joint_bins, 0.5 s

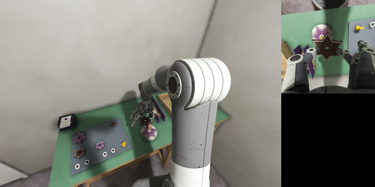R joints 3 17 8 116 -17 55 -102, 522 38 203, 0 0 -100, -9 100 0, 50, tips 0 -38 176, 30 99 175, 0 35 178, -30 99 175. Torso joints 774. Base. Camera 25 144 854, 77 -11 -63, -15 -99 0

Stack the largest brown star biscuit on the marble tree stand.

140 126 126 129 128 129 101 59 128 128 128 128 128 128 128 128 128 128 128 128 128 128 128 128
